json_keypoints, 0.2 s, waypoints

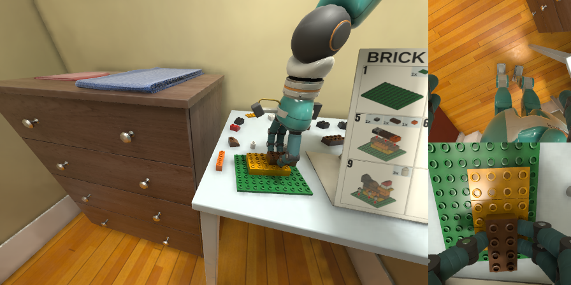R 249 -373 45, 3 -3 -100, 66 -75 4, 25, tips 0 -19 143, 12 23 146, -12 23 146. L 347 133 388, 0 0 -100, 0 -100 0, 126, tips 0 75 145, 12 -74 147, -12 -74 147. Base. Head -46 32. Camera 168 -63 258, 59 -61 -53, -72 -70 0
{"right": {"points": [245.7, -369.2, 164.5, 234.1, -355.7, 43.8, 263.4, -389.3, 45.4], "thumb": [0.0, -18.6, 142.7], "index": [11.5, 23.2, 145.8], "middle": [-11.5, 23.0, 145.7]}, "left": {"points": [347.7, 132.8, 507.5, 347.5, 59.9, 387.4, 347.4, 206.0, 387.6], "thumb": [0.0, 75.1, 145.4], "index": [11.5, -74.0, 146.5], "middle": [-11.5, -74.1, 146.5]}, "base": [0.0, 0.0, 0.000], "head": [-0.799, 0.561]}

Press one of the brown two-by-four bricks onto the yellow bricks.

{"right": {"points": [245.8, -372.4, 156.3, 238.0, -363.3, 36.0, 257.7, -386.0, 36.7], "thumb": [0.0, 8.0, 130.3], "index": [11.5, -2.6, 137.0], "middle": [-11.5, -3.7, 136.3]}, "left": {"points": [348.5, 131.3, 508.9, 348.5, 58.5, 388.7, 348.4, 204.6, 389.1]}, "base": [0.1, 0.2, 0.000], "head": [-0.797, 0.561]}
